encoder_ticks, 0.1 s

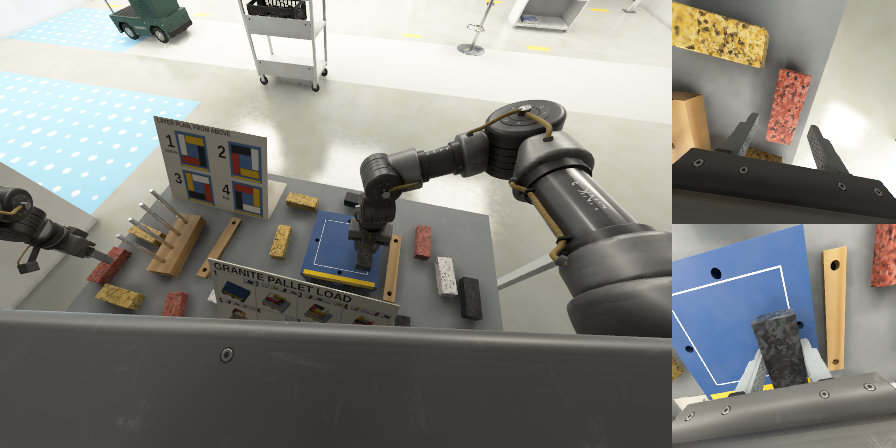R joints 83 9 -113 106 -69 -13 15, 416 -77 103, 0 0 -100, -15 -99 0, 45. L joints 76 71 -123 50 -49 24 68, 364 760 72, 0 0 -100, 21 98 0, 68. Torso joints 845. Base. Camera 119 3 726, 52 2 -86, 4 -100 0
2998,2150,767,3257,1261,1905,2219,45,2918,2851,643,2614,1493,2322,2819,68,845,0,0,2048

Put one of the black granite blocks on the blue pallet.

2998,2150,770,3259,1259,1906,2219,35,2917,2851,643,2613,1494,2323,2819,68,845,0,0,2048
